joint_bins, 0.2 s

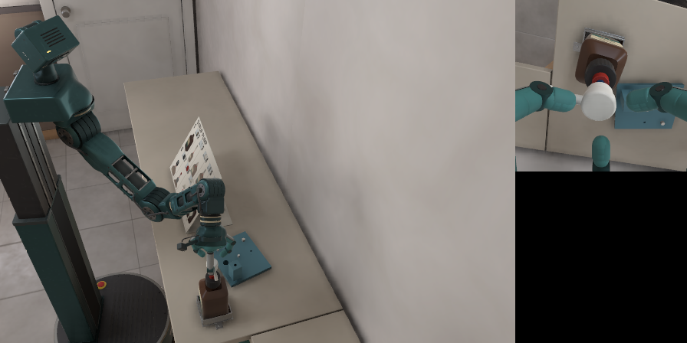R joints 35 49 87 -36 -110 -140, 471 -348 271, 0 1 -100, 11 99 1, 52, tips 0 -34 139, 30 17 139, -30 17 139. Torso joints 704. Base. Camera 463 -1207 1377, 12 75 -66, 99 -13 3

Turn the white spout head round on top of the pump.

134 120 146 163 142 85 92 128 128 128 128 128 128 128 128 128 128 128 128 128
